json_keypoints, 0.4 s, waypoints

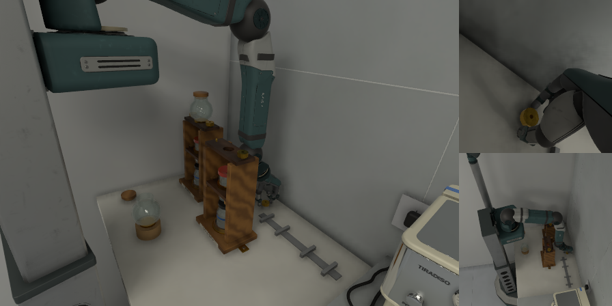R 519 -97 17, -6 5 -100, 96 -28 -7, 20, tips 16 22 124, 15 71 125, 6 44 74. Base. Camera -109 -530 540, 64 64 -41, 72 -69 4
{"arm": {"points": [526.2, -103.0, 136.8, 499.3, -91.6, 18.6, 537.9, -103.0, 15.6], "thumb": [15.5, 22.1, 124.2], "index": [15.4, 70.9, 125.2], "middle": [5.9, 43.9, 74.4]}, "base": [0.0, 0.0, 0.000]}

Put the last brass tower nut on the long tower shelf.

{"arm": {"points": [526.1, -102.9, 136.6, 503.1, -92.6, 18.2, 534.1, -101.7, 15.8], "thumb": [15.5, 27.3, 124.3], "index": [15.5, 64.7, 125.3], "middle": [5.9, 44.0, 74.5]}, "base": [-0.1, 0.0, -0.001]}
